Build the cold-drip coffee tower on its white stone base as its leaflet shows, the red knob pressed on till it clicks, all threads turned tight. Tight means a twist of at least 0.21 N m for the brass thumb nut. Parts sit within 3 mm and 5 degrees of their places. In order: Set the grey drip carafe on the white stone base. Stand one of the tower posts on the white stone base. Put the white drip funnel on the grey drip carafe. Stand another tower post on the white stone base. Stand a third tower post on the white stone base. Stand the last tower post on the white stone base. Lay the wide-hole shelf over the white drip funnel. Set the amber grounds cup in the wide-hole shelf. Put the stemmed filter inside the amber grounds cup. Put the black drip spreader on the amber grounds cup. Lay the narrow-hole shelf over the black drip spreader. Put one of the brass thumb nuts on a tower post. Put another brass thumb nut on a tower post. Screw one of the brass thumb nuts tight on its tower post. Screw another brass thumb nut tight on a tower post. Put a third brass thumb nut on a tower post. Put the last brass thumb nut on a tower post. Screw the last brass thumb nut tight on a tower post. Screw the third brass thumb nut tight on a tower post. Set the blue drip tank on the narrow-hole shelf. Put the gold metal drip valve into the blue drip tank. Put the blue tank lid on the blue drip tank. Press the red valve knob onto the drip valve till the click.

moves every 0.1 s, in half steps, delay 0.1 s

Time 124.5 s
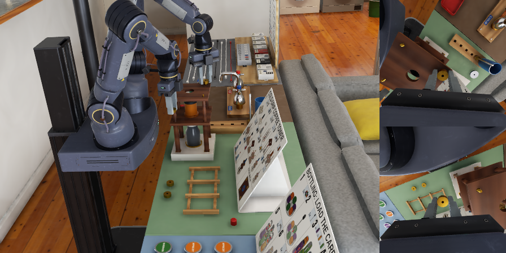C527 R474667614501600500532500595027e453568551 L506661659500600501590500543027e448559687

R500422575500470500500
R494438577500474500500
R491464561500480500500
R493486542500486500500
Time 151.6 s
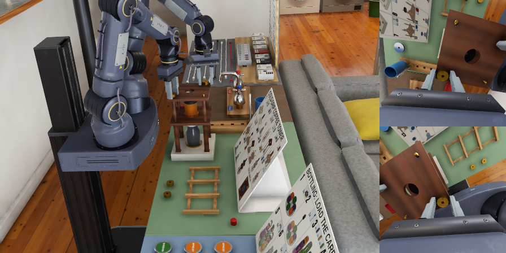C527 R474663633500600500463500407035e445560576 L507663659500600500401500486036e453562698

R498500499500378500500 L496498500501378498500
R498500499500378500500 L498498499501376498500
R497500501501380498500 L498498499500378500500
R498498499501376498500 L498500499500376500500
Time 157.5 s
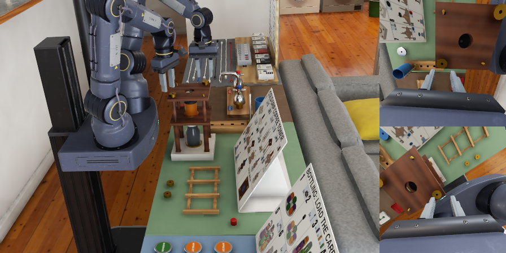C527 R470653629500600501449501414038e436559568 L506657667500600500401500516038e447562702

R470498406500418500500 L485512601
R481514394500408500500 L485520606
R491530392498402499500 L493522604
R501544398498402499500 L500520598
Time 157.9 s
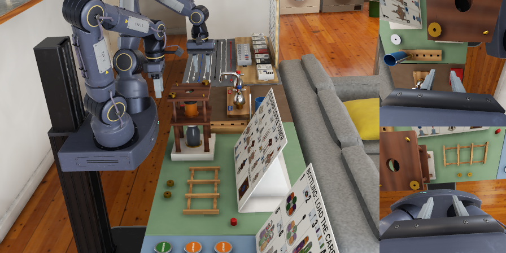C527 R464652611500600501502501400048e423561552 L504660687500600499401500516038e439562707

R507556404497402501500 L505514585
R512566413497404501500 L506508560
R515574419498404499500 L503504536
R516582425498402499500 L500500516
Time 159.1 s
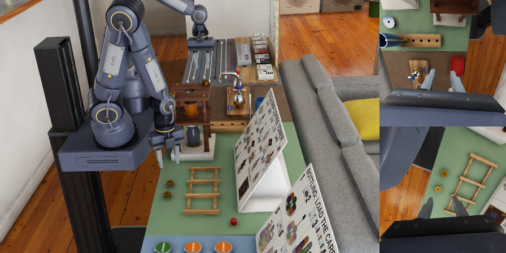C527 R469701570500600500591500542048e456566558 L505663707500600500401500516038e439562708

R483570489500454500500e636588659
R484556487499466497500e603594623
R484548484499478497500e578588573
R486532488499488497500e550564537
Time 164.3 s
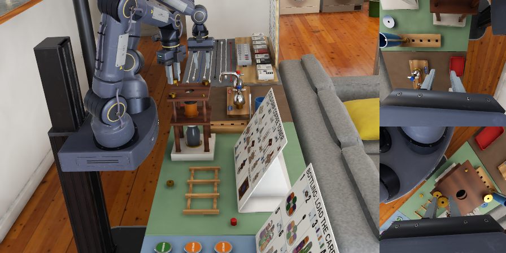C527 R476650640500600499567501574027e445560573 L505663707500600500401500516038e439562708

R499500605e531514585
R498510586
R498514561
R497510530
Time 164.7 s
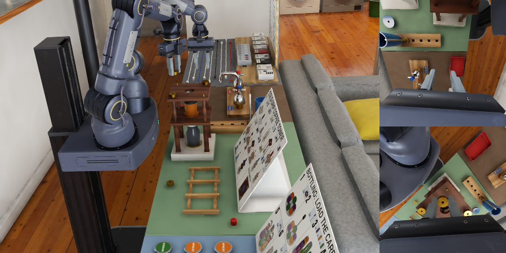C527 R477650660500600499567501574027e452563590 L505663707500600500401500516038e439562708

hold
R498500499
hold
hold
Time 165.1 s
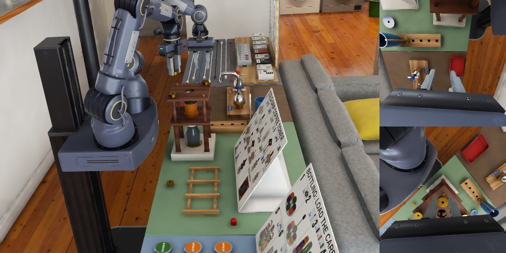C527 R477651663500600500567500574027e453564593 L505663707500600500401500516038e438562708

hold
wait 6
R496498495
hold
hold
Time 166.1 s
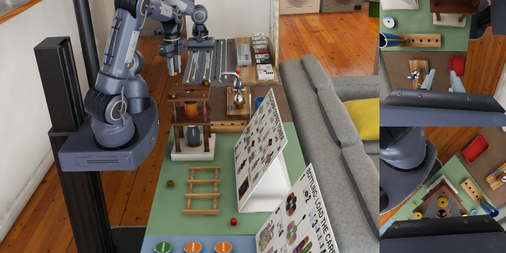C527 R477651663500600500567500574027e453564593 L505663707500600500401500516038e439562708

hold
R499510497
R502524496
R503536495
R502538496
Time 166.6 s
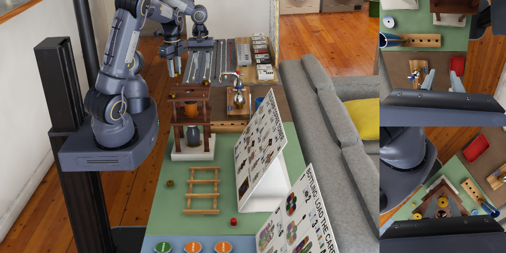C527 R477654662500600500567500574027e454565594 L505663707500600500401500516038e439562708

R497534496
R496524498
R496512498
hold
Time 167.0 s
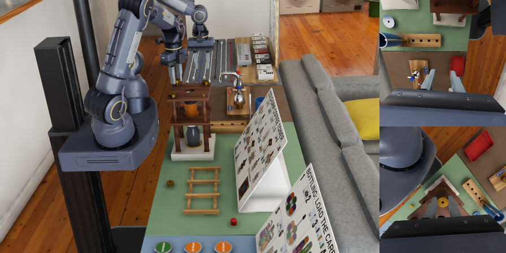C527 R477661662500600500567500574027e455566596 L505663707500600500401500516038e439562708

hold
hold
R499502497
R498504499
hold
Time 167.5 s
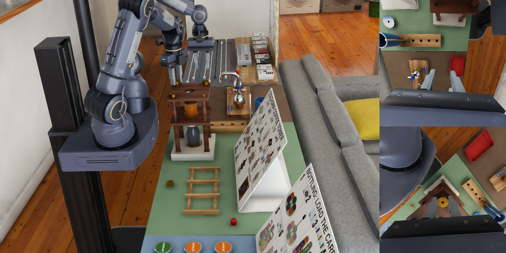C527 R477662662500600500567500574027e456566596 L505663707500600500401500516038e438562708

hold
R497500496
hold
R497500496500500500510
R497500496500500500509
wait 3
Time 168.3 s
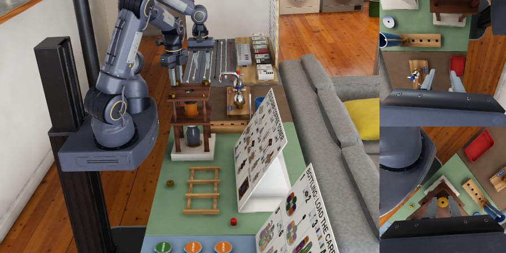C527 R477662662500600500567500574029e456566596 L505663707500600500401500516038e438562708

hold
R498496499
R498482499
R497468496
R496464486
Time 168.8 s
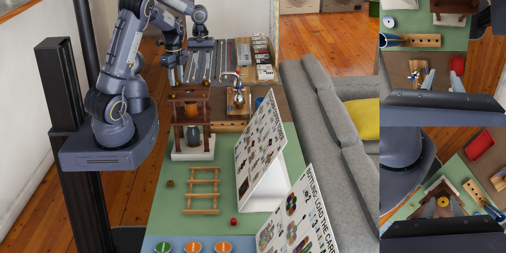C527 R477661662500600500567500574036e456566596 L505663707500600500401500516038e439562708

R498468471502498501512
R501470444502496501500
R504472418503494504500
R503478399504490505500
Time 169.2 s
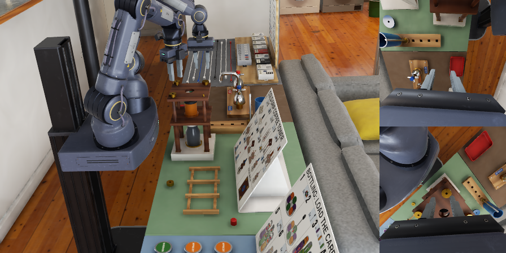C527 R478654657499600501566500575036e453563589 L505663707500600500401500516038e438562708

R502488394505488507500
R500504393507486508500
R497518393507484508500
R494534399506482510500
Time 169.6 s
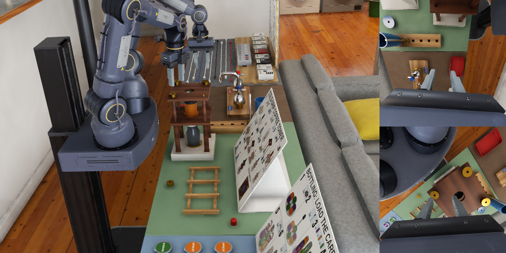C527 R479652635494600505560500580048e447561570 L505663707500600500401500516038e439562708

R491546404507480513500
R489562412507478513500
R487574420507478513500
R483582431507480513500e532510495
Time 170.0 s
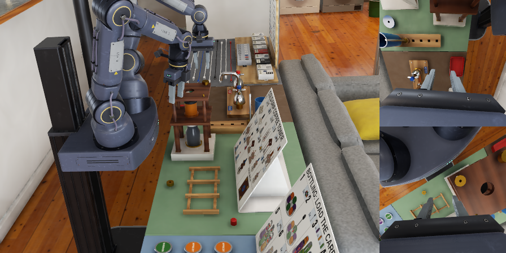C527 R478661616485598509549500587048e443562560 L505663707500600500401500516038e439562708

R482588437506480515500e548516499
R480590445505480512500
R479596447503482511500
R479594452503484511500
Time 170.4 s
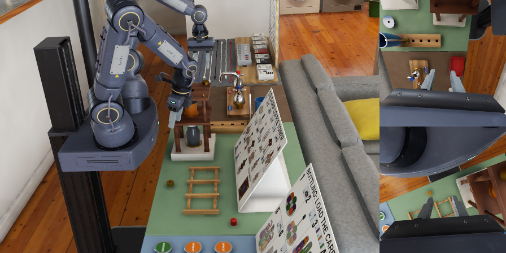C527 R474680603474596510535500594048e453565559 L505663707500600500401500516038e439562708

R476598452501486510500
R479596456502488508500
R479596456502490505500
R480592457501492503500
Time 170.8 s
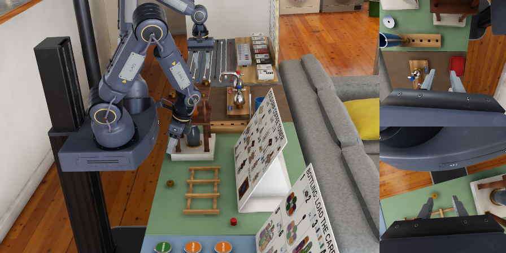C527 R470700593466593509525500597048e470575558 L505663707500600500401500516038e438562708

R479588459
R485564469500498500500
R489544478
R495522488
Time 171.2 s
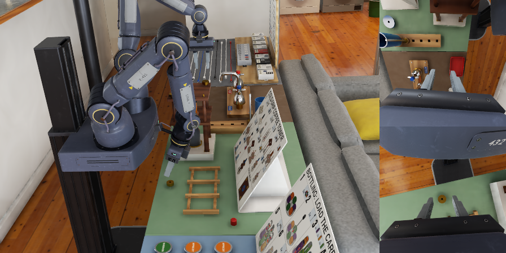C527 R467717585463593508522500598048e484588557 L505663707500600500401500516038e438562708

R497508496
hold
hold
hold
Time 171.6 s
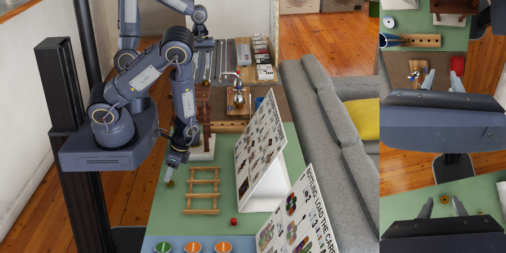C527 R466720584463593508522500598048e486591557 L505663707500600500401500516038e438562708

hold
hold
R499500502
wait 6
R499510502
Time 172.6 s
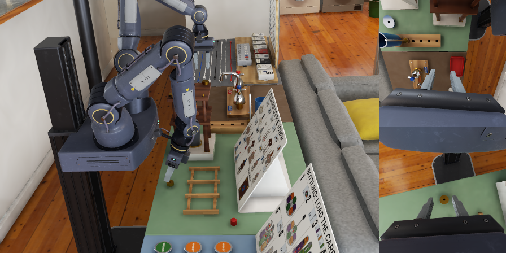C527 R466720584464593508522500598048e486591557 L505663707500600500401500516038e438562708

R501524503e521522516
R501532503
R501530503
R499528502
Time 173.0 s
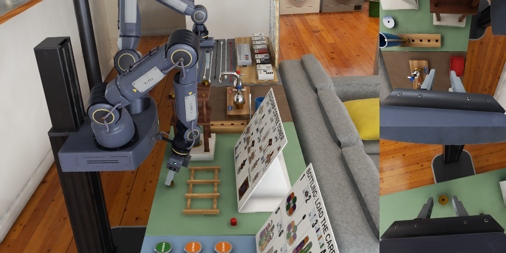C527 R467725585463593508522500598048e489594559 L505663707500600500401500516038e438563708

R498524499
R498514499
hold
hold
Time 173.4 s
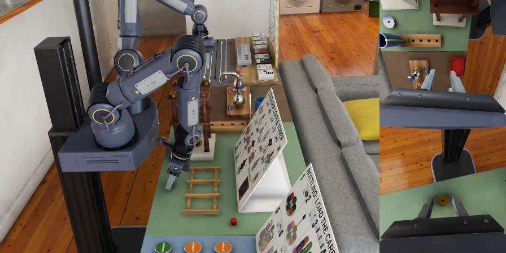C527 R467729585464593508522500598048e493599561 L505663707500600500401500516038e438562708

R498500499500500500469
R498500499
hold
hold
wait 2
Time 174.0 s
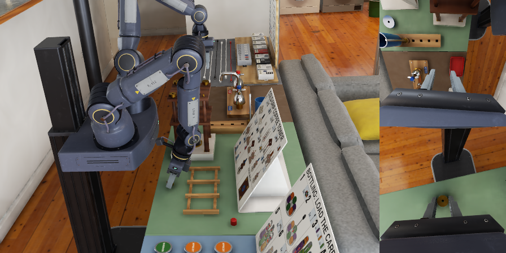C527 R467729585463593508522500598028e493599561 L505663707500600500401500516038e438562708

hold
hold
R499480502500500500490
R500456504
R510430515
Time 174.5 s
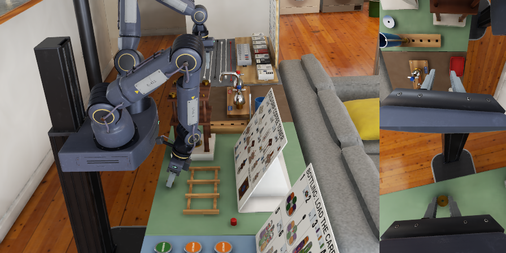C527 R467727585463593508522500598027e492598561 L505663707500600500401500516038e438563708

R520414527500502500500
R530404537500504500500
R534404542500504500500e439436498
R539406542502506501500e443446503
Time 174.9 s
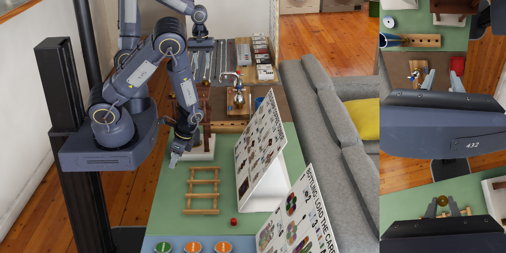C527 R472709591464593508523500597027e481584558 L505663707500600500401500516038e438562708

R540406543502506501500e448456503
R542406544502506501500
R547402544500508500500
R547406544500510500500
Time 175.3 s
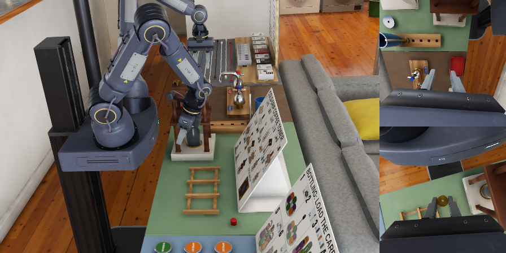C527 R480690600464593510527500596027e469574559 L505663707500600500401500516038e439562708

R548408545500510500500
R549410548502510501500
R549410552502510501500
R546416557499512502500
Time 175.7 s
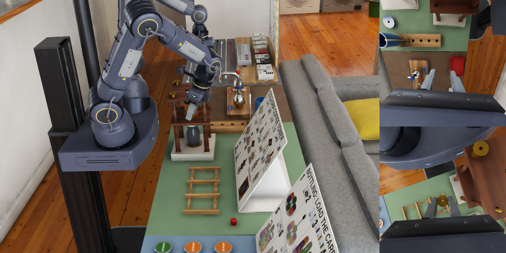C527 R490671609465593513534500594027e463570560 L505663707500600500401500516038e439562708

R545420564500514500500
R539428570500514500500
R533440568500512500500
R524456559500508500500
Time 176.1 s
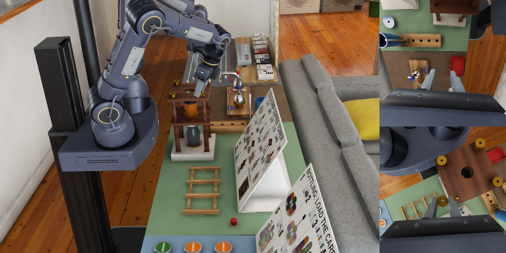C527 R499655623466593516543500590027e464569565 L505663707500600500401500516038e439562708

R514474542502506501500
R504490523
R501496507
hold
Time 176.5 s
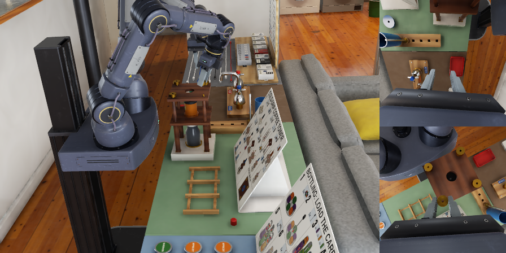C527 R502651631466593517546500589027e467570570 L505663707500600500401500516038e438562708

hold
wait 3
R497500496
hold
R496498498
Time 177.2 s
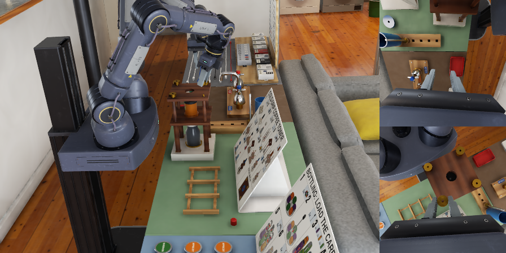C527 R502651630466593517546500589027e467570570 L505663707500600500401500516038e438562708

hold
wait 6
R501512498
R502526496
R502538496e510506510
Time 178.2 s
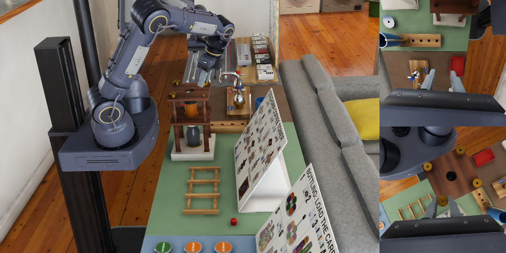C527 R503652630466593517546500589027e468571570 L505663707500600500401500516038e438562708

R498540499e510506510
R497532501
R498524499
R499512497
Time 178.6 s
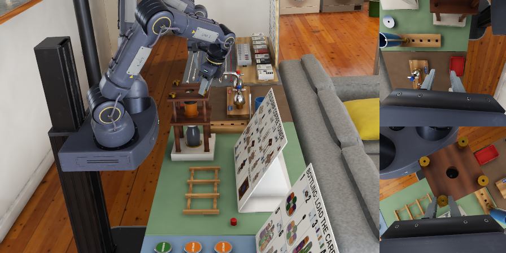C527 R503660630466593517546500589027e470572572 L505663707500600500401500516038e438562708

hold
hold
R499498497
R499492497
R499496497
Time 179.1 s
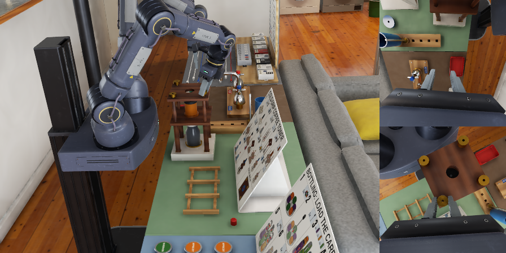C527 R503660630466592518546500589027e471572572 L505663707500600500401500516038e439562708

R498506499
hold
hold
hold
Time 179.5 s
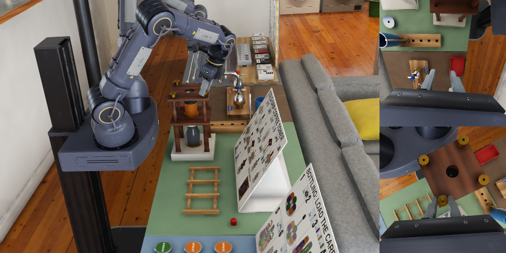C527 R503660630466592518546500589027e471573572 L505663707500600500401500516038e438562708

R496496498
R492492498
R492496498
R494506499
R498508499
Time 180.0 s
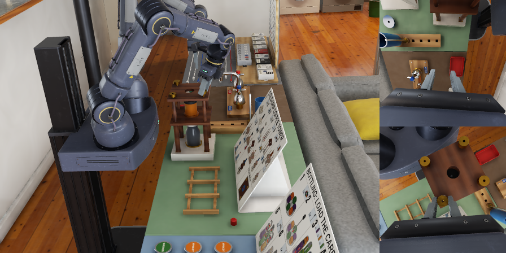C527 R503660630466593517546500589027e470572571 L505663707500600500401500516038e438562708

R498504499
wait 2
R500496500
R502492501
R502496501
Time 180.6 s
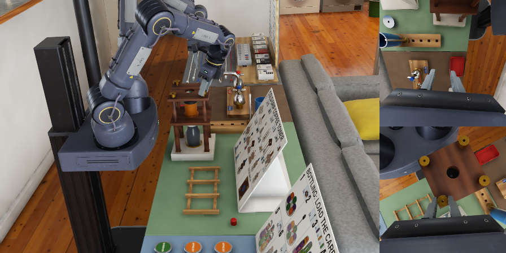C527 R503660630466593517546500589027e470572572 L505663707500600500401500516038e439562708

R498506499
R498510499
hold
hold
R496496495
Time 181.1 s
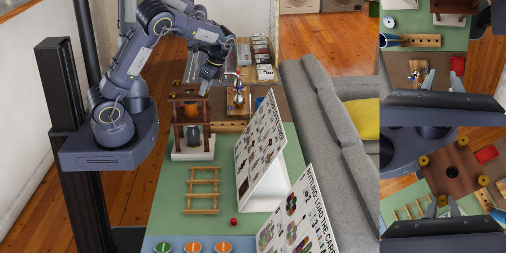C527 R503660631466592518546500589027e471573572 L505663707500600500401500516038e438562708

R495492493
R496496495
R497506496
R496508498
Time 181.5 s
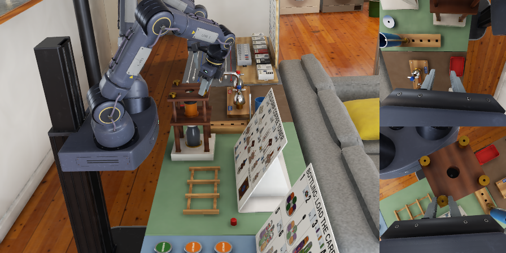C527 R503660630466593517546500589027e470572571 L505663707500600500401500516038e438562708

hold
hold
R497496501
R496492503
R498498504
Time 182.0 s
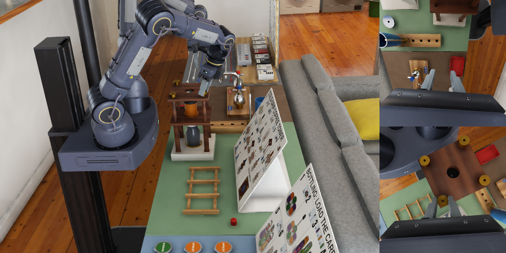C527 R503660630466593517546500589027e470572571 L505663707500600500401500516038e439562708

R497506501
R498508499
hold
hold
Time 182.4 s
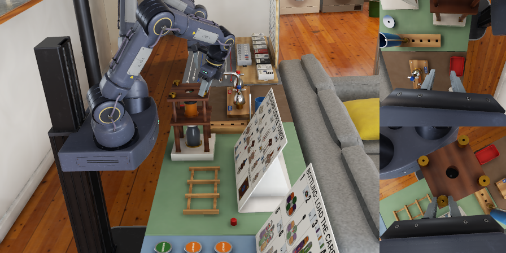C527 R503661631466593517546500589027e471573572 L505663707500600500401500516038e438562708

hold
hold
R499502497498500499517
hold
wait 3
